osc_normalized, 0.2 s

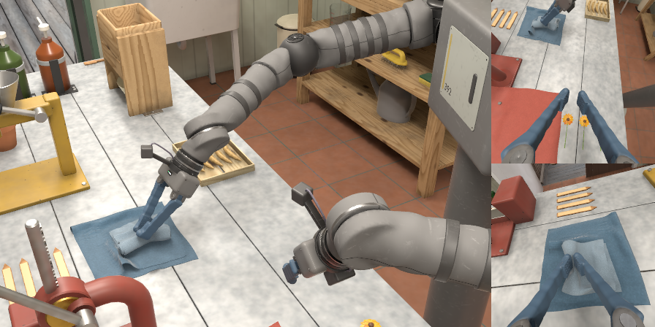R 787 68 902, 61 31 -73, 39 -92 -6, 3. L 501 349 1021, 21 -58 -79, -94 -34 0, 18. Camera 640 1046 1701, -7 -83 -55, -99 10 -3

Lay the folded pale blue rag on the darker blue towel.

[0.005, -0.014, 0.034, 0.051, 0.017, -0.003, 1.00, 0.000, 0.000, 0.000, 0.000, 0.000, 0.000, 0.71]
